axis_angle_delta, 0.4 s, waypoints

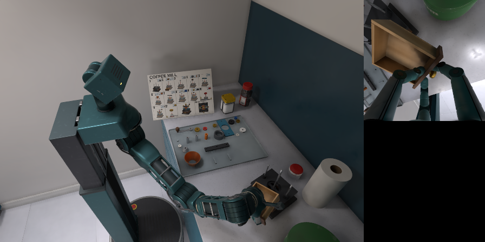R 495 -353 166, 25 12 -96, -81 -52 -27, 20, tips 0 -7 152, 21 12 154, -21 12 153. Base. Camera 191 -666 991, 13 72 -68, 98 -21 -4

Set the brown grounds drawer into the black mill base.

position: -2.3 2.8 -7.2; rotation: 0.69 0.56 -0.47 15.9; gripper: 0.3; thumb: 0.0 1.7 -1.0; index: -1.1 -0.6 -0.5; middle: 1.1 -0.7 -0.5
base: 0.0 0.0 0.0
